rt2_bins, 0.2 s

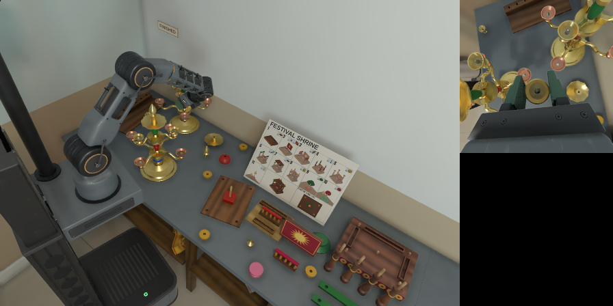R 538 161 1057, -13 64 -76, 98 18 -1, 40. Base. Camera -87 -790 1879, 51 50 -70, 76 -64 9

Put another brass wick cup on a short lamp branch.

0 135 165 137 129 127 99 157 128 128 128
